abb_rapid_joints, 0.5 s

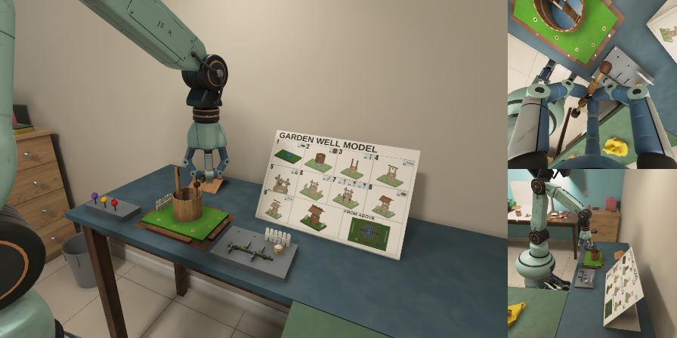R joints 17 -3 115 4 57 68, 345 -106 190, 0 0 -100, 5 -100 0, 6, tips 0 -17 133, 7 5 131, -6 5 132. Torso joints 184. Base. Camera -148 -398 454, 87 31 -37, 35 -94 4
MoveAbsJ [17.3,-3.1,115.4,3.5,57.3,68.1], vmax, fine, tool0;
g_MoveTo 6.4;
Set_thumb [0.0,-17.3,133.1];
Set_index [6.9,4.7,131.5];
Set_middle [-6.3,4.9,132.3];
Set_torso [184.1];
Set_base [0.0,0.0,0.0];

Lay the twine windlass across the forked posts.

MoveAbsJ [11.8,-1.4,113.0,2.6,57.7,52.5], vmax, fine, tool0;
g_MoveTo 0.0;
Set_thumb [0.0,-13.6,131.2];
Set_index [3.6,2.7,129.5];
Set_middle [-3.0,1.7,129.7];
Set_base [-0.1,0.0,0.0];
